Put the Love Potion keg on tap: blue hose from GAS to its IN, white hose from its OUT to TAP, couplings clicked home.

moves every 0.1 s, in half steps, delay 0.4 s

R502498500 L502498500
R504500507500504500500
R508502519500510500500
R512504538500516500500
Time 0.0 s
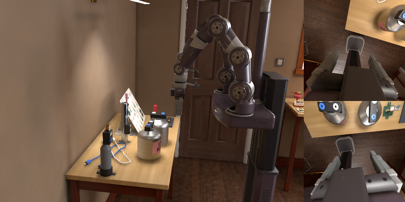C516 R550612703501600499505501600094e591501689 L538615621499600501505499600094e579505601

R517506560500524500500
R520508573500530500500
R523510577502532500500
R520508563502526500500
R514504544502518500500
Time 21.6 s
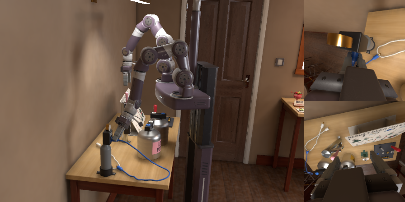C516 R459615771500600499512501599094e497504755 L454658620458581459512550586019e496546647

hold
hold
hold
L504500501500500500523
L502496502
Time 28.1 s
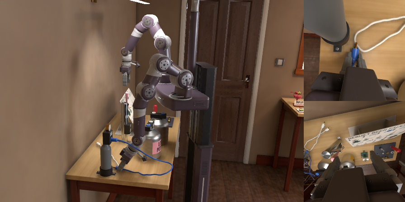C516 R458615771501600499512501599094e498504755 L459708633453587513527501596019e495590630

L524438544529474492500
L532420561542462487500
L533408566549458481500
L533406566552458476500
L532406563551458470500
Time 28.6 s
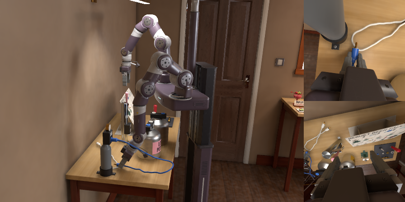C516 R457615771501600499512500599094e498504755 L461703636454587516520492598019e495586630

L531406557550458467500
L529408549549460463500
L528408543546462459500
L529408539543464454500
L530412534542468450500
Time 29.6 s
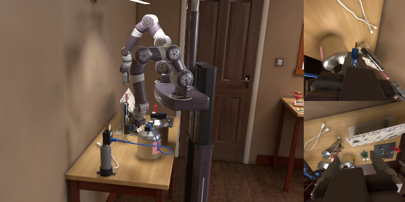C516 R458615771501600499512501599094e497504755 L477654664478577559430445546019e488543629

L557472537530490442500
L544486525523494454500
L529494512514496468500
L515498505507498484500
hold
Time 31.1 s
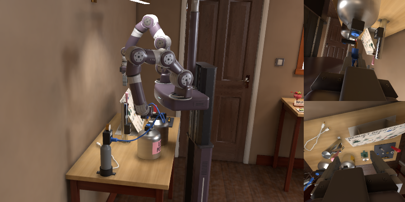C516 R458615771501600499512501599094e498504755 L496639677512548587401499514019e481543623

hold
hold
hold
L508506500
L515512503
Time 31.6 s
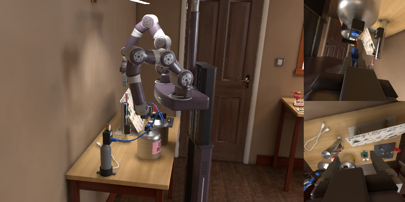C516 R458615771501600499512501599094e498504755 L496638677513548587401500514019e481543623

L515514503
L510514500
L506512499
L504512501
L502512502
L502512500
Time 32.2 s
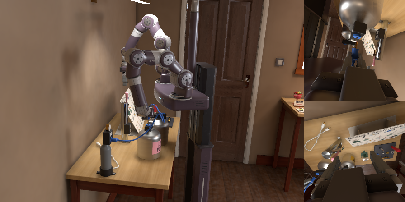C516 R458615771501600499512501599094e498504755 L498641677513548587401500514019e481546622

L502510500
L502510500
L504506501
hold
hold
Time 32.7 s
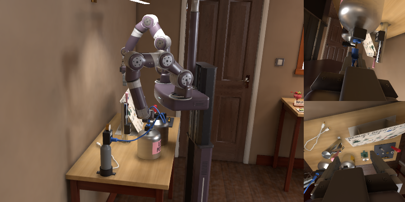C516 R458615771501600499512501599094e498504755 L498645677513548587401500514019e480550622

hold
hold
hold
L504506501
L504512501
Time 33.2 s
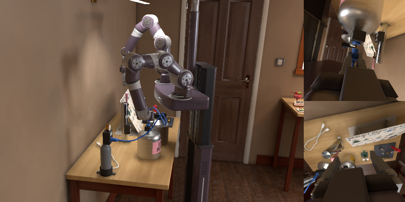C516 R458615771501600499512501599094e498504755 L498646677512548587401500514019e479551621

L504518501
L504518501
L504518501
L504522501
L502524502
L502520502
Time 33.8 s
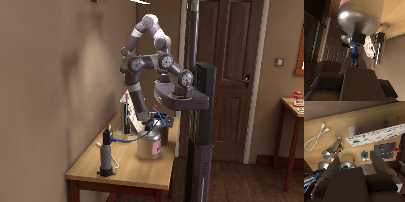C516 R458615771501600499512501599094e498504755 L498648677512547587401500514019e479553621

L503520503
hold
hold
hold
hold
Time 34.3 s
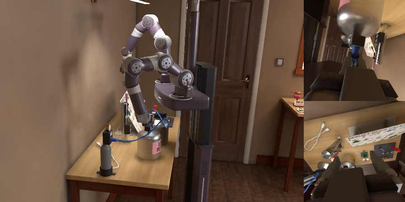C516 R458615771501600499512501599094e497504755 L498649677512545588401499514019e478556620

hold
L503522503
L503524503
L503524503
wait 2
L503510503
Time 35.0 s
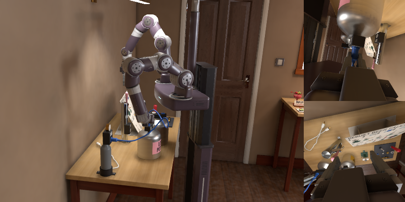C516 R458615771501600499512501599094e497504755 L498649677512545588401499514019e478557619

L503500503
L503496503
hold
hold
hold
hold
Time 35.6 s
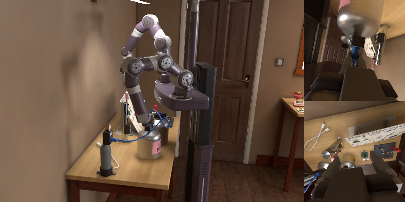C516 R458615771501600499512501599094e498504755 L498650677512547587401499514019e478556620

R490510492502504502494 L504496501500500500523
R473524479504510501487 L504496499
R455542463507516505500 L499492486
R442558449510522508494 L494486473
R437566438512524510500 L492482465502496500500
R438572432513526513494 L490484463503494503500
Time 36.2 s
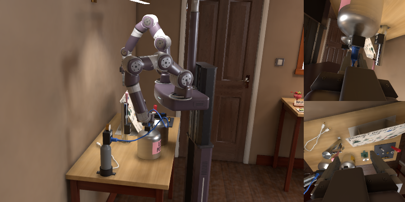C516 R457616770500600500513500599088e497504754 L498649677512548587401500514039e478555621

R443576428516526517500 L481486453503492512500
R449578427516524517494 L470484439504490520504
R454580428514522519500 L469472423506494525500
R458582429515522521493 L476458411504500528500
R462584430513522524500 L489442410501506524500
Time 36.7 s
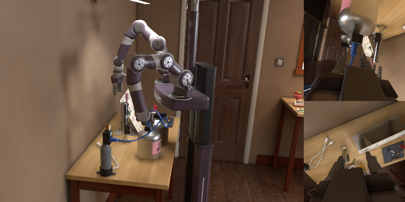C516 R441632757496599511533491594069e479514747 L496646670510548587401499512042e482551614

R465586432511522524494e492608434 L502432416501508522500e527468484
R467588434509520525500 L511426420500508520500
R469590433509520525494 L516422423500508518500
R471590433508520525500 L515424429500512516500
R473592434506520527493 L513432436497514515500
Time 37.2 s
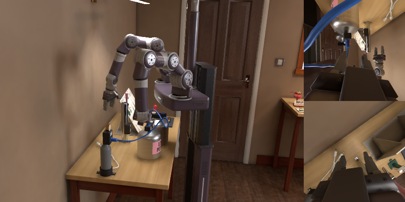C516 R428654738484594529555484582056e468537729 L490636649497546589403477509046e496542601

R477590440504518526500 L508448451496510511500
R480584445503518524494 L506464470497508507500
R485566460500514518500 L504482489
R491546477499508513500 L502492500
R496522491
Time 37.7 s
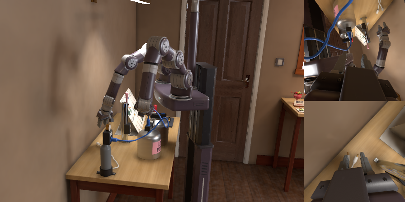C516 R420679720472586542573490568037e466569712 L493617628497547588410461518046e510527599

L503498503
hold
hold
hold
hold
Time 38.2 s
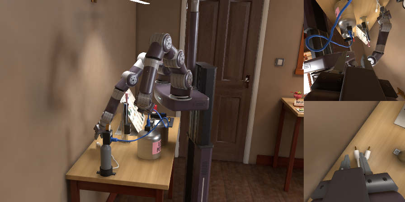C516 R416695710466581548581499559031e468591705 L494612623498548588411459521046e512524600

R501500504 L501498506
R499500506
hold
hold
hold
R500526510495500497500
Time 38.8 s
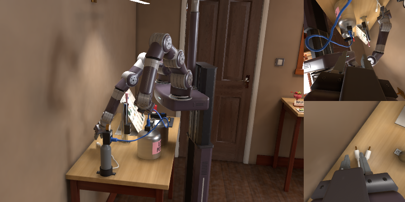C516 R416695710465581547580500560031e468590705 L494612623498548588411459521046e512524600

R500552516490500492500
R498558517490500494500
R497548513493500497500
R498532509
R499518504
hold
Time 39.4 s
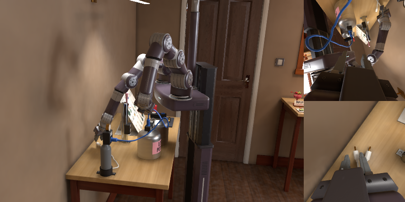C516 R416699712467583546580500559031e467595707 L494612623498548588411459521046e512524600

hold
hold
R501500504500500500469
hold
R502498502
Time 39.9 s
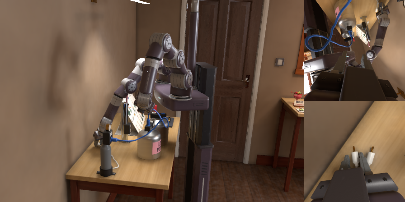C516 R415709714469585542580500559031e466602709 L494612623498548588411459521046e512524600

hold
hold
hold
R512484499499500496500
R528468496497498488500
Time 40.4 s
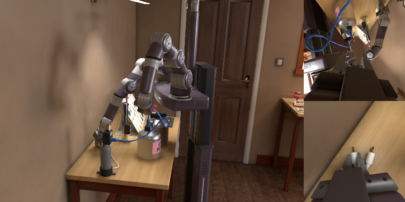C516 R415709714469585542580500559019e466603709 L494612623498548588411459521046e512524600

R551448489495496479500
R570432485493494469500
R582420482491494461500
R588416481489494459500
R590416480485494458500
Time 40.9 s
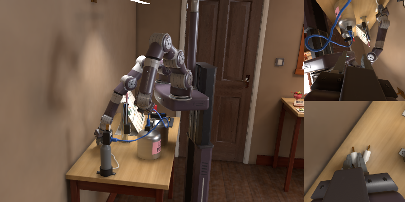C516 R419704713473587541580496561019e466597709 L494612623498548588411459521046e512524600

R592416480481494459500
R591416478477494460500
R591416478473492461500
R593414478469492460500
R593414478467492460500
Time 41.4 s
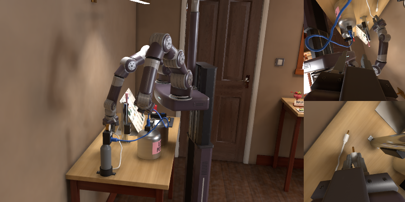C516 R438685708498595532572479566019e466568707 L494612623498548588411459521046e512524600

R595416475463490461500
R599420474459490462500
R603422473457492460500
R607428475454490457500
R609442474454490457500e497494513 Le500502500
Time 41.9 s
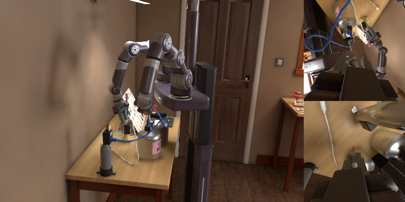C516 R465660701532594506557476579019e471545712 L494612623498548588411459521046e512524600

R605458475456490458500e479510498 Le502502500
R584476480464492467500e466520487 Le500500502
R557490488474496477500e461522480 Le501500504
R530498496e475516487
R512498499495500495500e491506498
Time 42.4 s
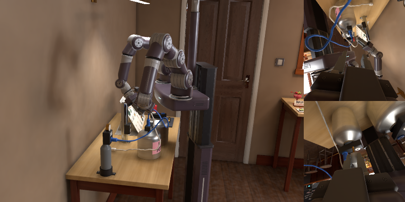C516 R490644694561576478544490589019e476535718 L494612623498548588411459521046e512524600

R505498503498500498500e498502500
Re498500500
hold
hold
hold
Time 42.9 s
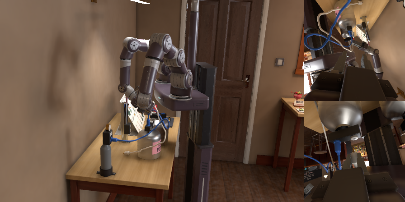C516 R503641690574559468540500592019e470538715 L494612623498548588411459521046e512525600

hold
hold
hold
R506504507
R508510510
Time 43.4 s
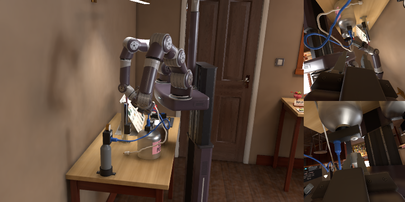C516 R503641690574559468540500592019e469538715 L494612623498548588411459521046e512525600

R506512511498500498500
R504512509
R504512507
R503512503
R502512502
R501512504
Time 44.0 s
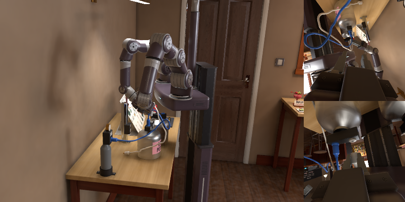C516 R504642692574558467540500592019e468540715 L494612623498548588411459521046e512525600

R501510504
R502510502
R502506502
hold
hold
